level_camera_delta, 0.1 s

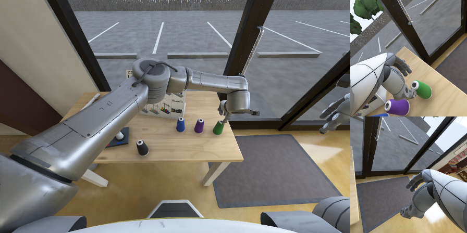R 489 297 239, 0 100 0, 76 0 65, 60, tips 12 12 134, 26 89 136, 7 89 135, -11 43 71. L 277 502 440, 0 100 1, -19 1 -98, 49, tips 13 -18 134, 25 -84 135, 7 -84 136, -11 -43 71. Base. Camera 640, 0 74 67, 100 0 0

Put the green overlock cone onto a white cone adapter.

R500500500500500500501t500501500i500500500m500500500r500500500 L499500500500500500501t500500500i500500500r500500500 B500500500
